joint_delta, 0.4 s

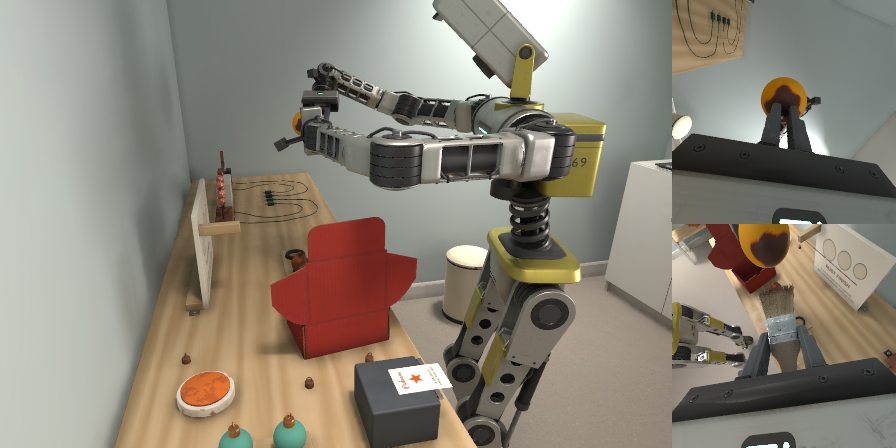R joints 84 49 -53 54 -63 103 -70, 537 -309 365, 7 75 -65, 100 -9 0, 37. L joints 91 25 -91 86 -4 13 9, 537 -116 394, 26 -97 -4, 7 -2 100, 10. Torso joints 469. Base. Camera 370 1074 585, 7 -93 -36, -100 -8 -1

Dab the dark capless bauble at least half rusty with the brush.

R500500500504500499503490 L500502501502500499499490 B536497401
